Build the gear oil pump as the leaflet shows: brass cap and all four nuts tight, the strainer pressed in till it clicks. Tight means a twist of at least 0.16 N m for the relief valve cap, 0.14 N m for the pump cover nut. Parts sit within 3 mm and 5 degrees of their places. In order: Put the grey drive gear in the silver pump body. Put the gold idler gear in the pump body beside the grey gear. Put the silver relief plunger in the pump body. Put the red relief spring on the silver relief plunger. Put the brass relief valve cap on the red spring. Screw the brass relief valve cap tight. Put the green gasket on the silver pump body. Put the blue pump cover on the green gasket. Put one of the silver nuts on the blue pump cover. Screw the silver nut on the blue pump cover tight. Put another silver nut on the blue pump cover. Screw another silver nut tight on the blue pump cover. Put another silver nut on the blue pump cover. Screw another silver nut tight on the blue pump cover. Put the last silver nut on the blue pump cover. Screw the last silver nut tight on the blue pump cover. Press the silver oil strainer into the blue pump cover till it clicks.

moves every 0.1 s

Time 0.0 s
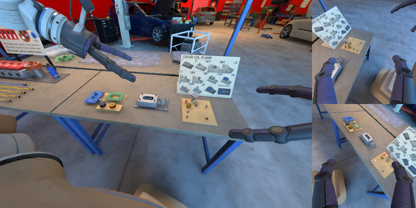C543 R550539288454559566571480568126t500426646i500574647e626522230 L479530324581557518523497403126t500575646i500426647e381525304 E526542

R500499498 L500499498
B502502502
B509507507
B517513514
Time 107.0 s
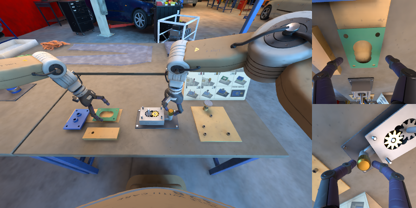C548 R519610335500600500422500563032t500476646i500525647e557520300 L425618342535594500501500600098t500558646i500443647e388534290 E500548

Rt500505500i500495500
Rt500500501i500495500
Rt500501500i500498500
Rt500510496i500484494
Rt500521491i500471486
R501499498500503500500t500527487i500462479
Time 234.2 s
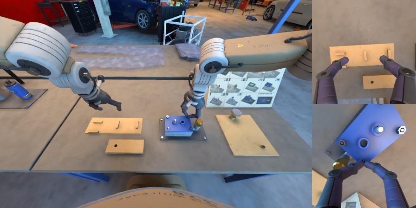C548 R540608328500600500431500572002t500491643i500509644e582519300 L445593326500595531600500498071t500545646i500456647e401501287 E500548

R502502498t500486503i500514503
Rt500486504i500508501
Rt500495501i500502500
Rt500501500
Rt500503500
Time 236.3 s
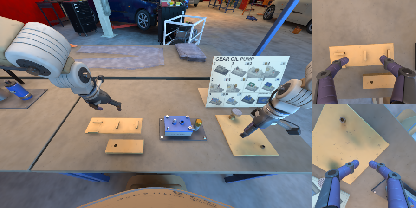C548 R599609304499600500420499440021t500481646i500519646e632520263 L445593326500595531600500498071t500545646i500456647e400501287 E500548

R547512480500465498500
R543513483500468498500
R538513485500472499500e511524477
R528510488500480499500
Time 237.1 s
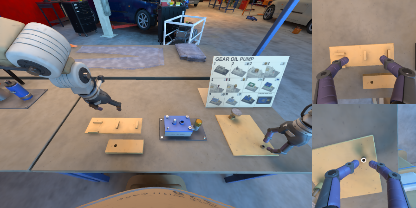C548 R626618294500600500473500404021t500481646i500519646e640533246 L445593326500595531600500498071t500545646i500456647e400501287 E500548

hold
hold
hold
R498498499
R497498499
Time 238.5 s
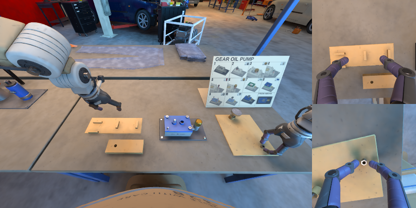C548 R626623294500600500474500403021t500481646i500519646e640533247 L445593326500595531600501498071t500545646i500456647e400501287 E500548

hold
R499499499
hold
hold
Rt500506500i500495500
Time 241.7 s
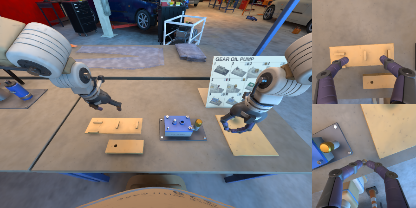C548 R572597303501600500593499465008t500489646i500513647e614505277 L445593326500595531600501498071t500545646i500456647e401501287 E500548

R445500506499457501500
R444499507500458501500
R445499507500458501500
R446499507500458501500e451496517
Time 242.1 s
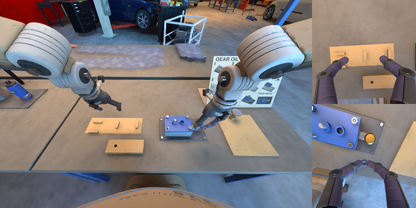C548 R548597306501600500596499529008t500489646i500513647e593502289 L445593326500595531600501498071t500545646i500456647e401501287 E500548

R446500507500458502500e450496512
R448502507500460502500t500510496i500483492e452500510
R452506506500462501500
R458511505501467501500
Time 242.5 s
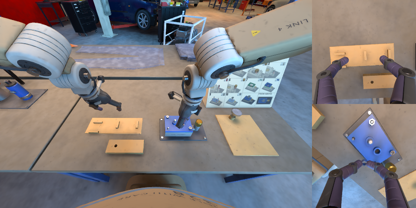C548 R526599309501600499562500579008t500488646i500512646e571502294 L445594326500595531600500498071t500545646i500456647e401501287 E500548

R465515504501472501500
R476513503501480501500
R486508502501488501500
R494503500500495501500
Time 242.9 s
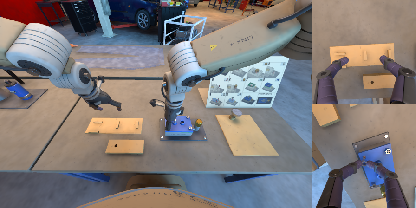C548 R515604311501600500535500594008t500488646i500512646e559506295 L445594326500595531600500498071t500545646i500456647e401501287 E500548

hold
hold
R501499499501500501500
hold
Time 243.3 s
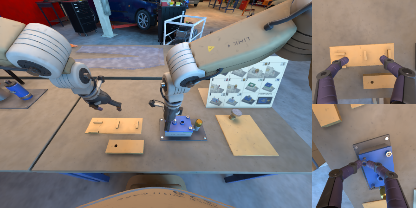C548 R514605311500600500533500594008t500488646i500512646e559506295 L445594326500595531600500498071t500545646i500456647e401501287 E500548

hold
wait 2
R502499499
R504499499
hold
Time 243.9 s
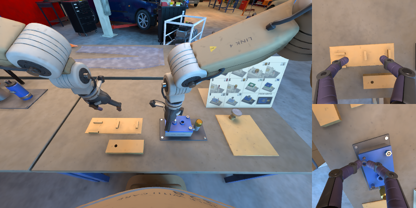C548 R514605311500600500533500594008t500488646i500512646e560506295 L445594326500595531600500498071t500545646i500456647e401501287 E500548

hold
hold
R500500499500500499500
R500501498
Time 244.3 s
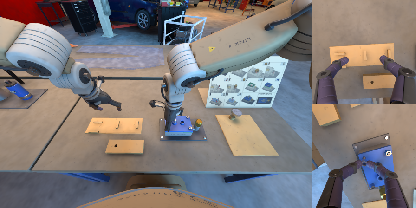C548 R514605311501600500533500594008t500488646i500512646e559506295 L445594326500595531600500498071t500545646i500456647e401501287 E500548

R501502498
R501503499
R501503499
R501503499
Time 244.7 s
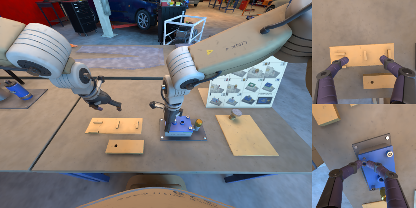C548 R514607311501600500533500594008t500488646i500512646e559507295 L445594326500595531600500498071t500545646i500456647e401501287 E500548

R501504499
R501504499
R501503499
R501502499
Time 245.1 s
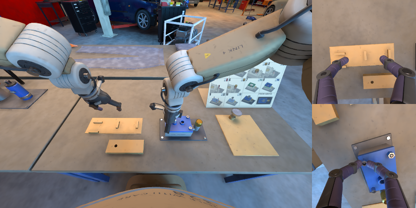C548 R514609311501600500533500594008t500488646i500512646e559508296 L445594326500595531600500498071t500545646i500456647e401501287 E500548

hold
hold
R501500498500524500500
R500500498500548500500
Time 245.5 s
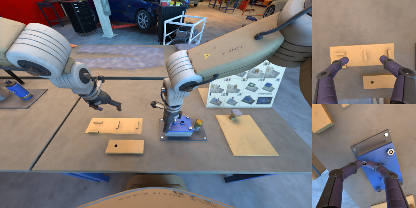C548 R514609311501600500546500589008t500488646i500512646e559510297 L445594326500595531600500498071t500545646i500456647e401501287 E500548

R500500499500556500500
R501500499501559500500
R501499499501559500500
R500499499500558500500
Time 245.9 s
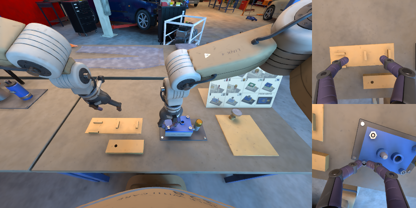C548 R514609311501600500597499522008t500488646i500512646e561515299 L445594326500595531600500498071t500545646i500456647e401501287 E500548

R500500499500558500500
R501500499501557500500e502509503
R501499499501558500500e500501500
R501500499500558500500
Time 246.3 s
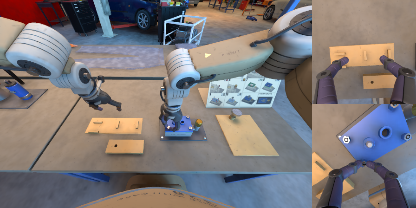C548 R514609311500600500573500432008t500488646i500512646e562517300 L445593326500595531600500498071t500545646i500456647e401501287 E500548

R501500499500558500500e499501500
R501500499500558500500
R501499499500557500500e499500500
R501500499500558500500
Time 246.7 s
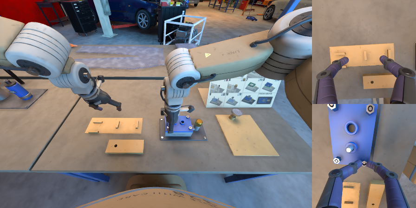C548 R514609311500600500494500400008t500488646i500512646e562518300 L445593326500595531600500498071t500545646i500456647e401501287 E500548

R501500499500558500500e499500500
R501499499500558500500
R502499499500558500500e499501500
R502500499500558500500e499501500
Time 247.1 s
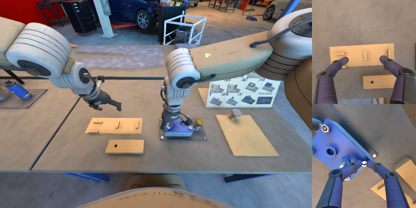C548 R514609311500600500426500433008t500488646i500512646e562518300 L445593326500595531600500498071t500545646i500456647e401501287 E500548

R501500499501556500500e498498499
R501499499500557500500
R502499498500558500500e500500500
R502500498500557500500
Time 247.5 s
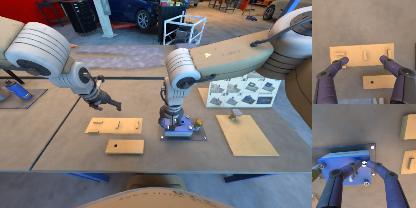C548 R514609311501600500403500524008t500488646i500512646e562518300 L445593326500595531600500498071t500545646i500456647e401501287 E500548

R501500498500556500500e500500500
R501500498500553500500
R501499498501532500500e499500500
R501499499500512500500
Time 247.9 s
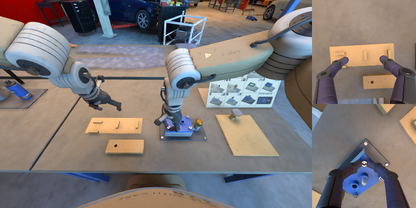C548 R514609311501600500435500576008t500488646i500512646e562518300 L445593326500595531600500498071t500545646i500456647e401501287 E500548

R501499499500502500500
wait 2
Rt500509496i500488495
R501500498500499500500t500503499i500496499
R501500498500498500500t500499500i500501500
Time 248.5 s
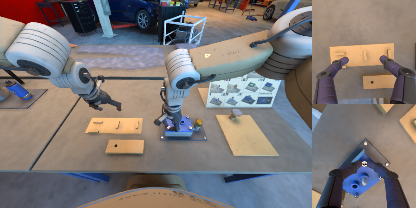C548 R514609311501600500435501576008t500488646i500513646e562518300 L445593326500595531600500498071t500545646i500456647e401501287 E500548

R501499499500494500500t500496500i500503500
R501496499500474501500t500495500i500504500
R501494499500453501500
R501495499500444500500t500497500
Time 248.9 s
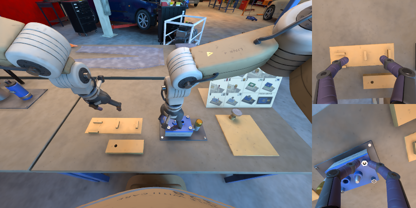C548 R514608311500600500407500536017t500483646i500517646e562516299 L445593326500595531600500498071t500545646i500456647e401501287 E500548

R501497499500443500500t500498500e494488495
R500498499500442500500
R500499499500443500500
R500499498500442500500
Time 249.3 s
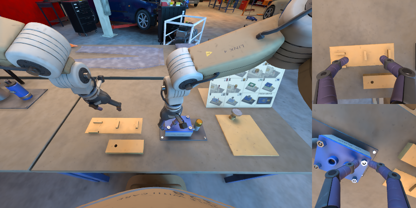C548 R514608311501600500413500451020t500482646i500518646e560511297 L445593326500595531600500498071t500545646i500456647e401501287 E500548

R501499499500442500500e494489494
R501498499500442500500
R501498499499443500500
R501499499500442500500e493490494
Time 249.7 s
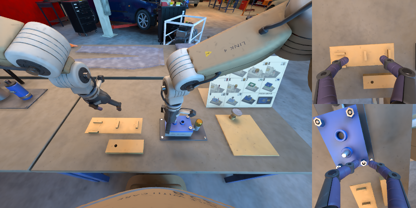C548 R514607311501600500483500401020t500482646i500518646e558506295 L445593326500595531600500498071t500545646i500456647e401501287 E500548

R501499499500443500500
R501499499500443500500e496496497
R501499499500443501500
R501498499500442501500e500501501
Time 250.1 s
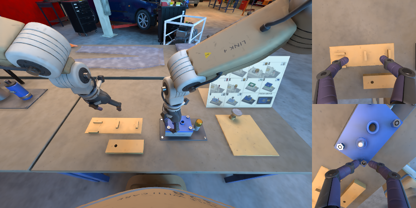C548 R514608311500600500564500423020t500482646i500518646e555503292 L445593326500595531600500498071t500545646i500456647e401501287 E500548

R501498499500442500500e501503502
R501499499500442500500
R501499499500442500500e499502501
R501498499500443500500
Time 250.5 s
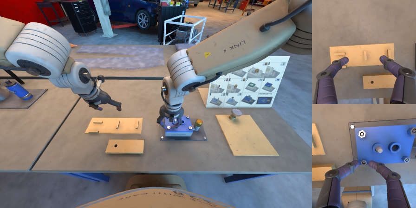C548 R514608311500600500600500501020t500482646i500518646e555503293 L445593326500595531600500498071t500545646i500456647e401501287 E500548

R501499499500442500500e500502501
R500499499500443500500e502505503
R501499499500443500500
R501499499500442500500e500501501
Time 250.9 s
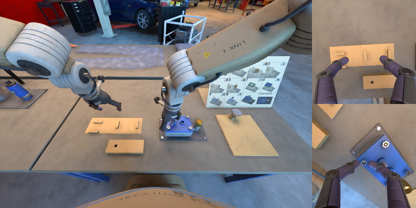C548 R514608311501600500571500570020t500482646i500518646e555503292 L445593326500595531600500498071t500545646i500456647e401501287 E500548

R501499498499446500500
R501502499499467500500
R501504499500488500500
hold
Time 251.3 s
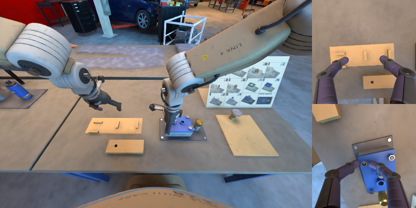C548 R514609311501600500527500596020t500482646i500518646e554503293 L445594326500595531600500498071t500545646i500456647e401501287 E500548

R501500499
hold
hold
R501499499500501500500t500505500i500495500
R501499499500502500500
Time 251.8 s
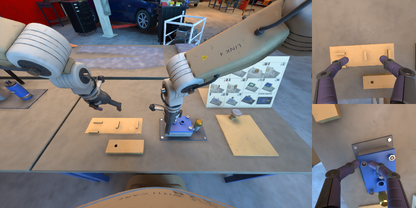C548 R514609311501600500527500596018t500482646i500517646e554504293 L445594326500595531600500498071t500545646i500456647e401501287 E500548

Rt500505500
R501498499500502501500t500505500i500495500
Rt500501500i500499500
R501499499501505500500t500505498i500494498
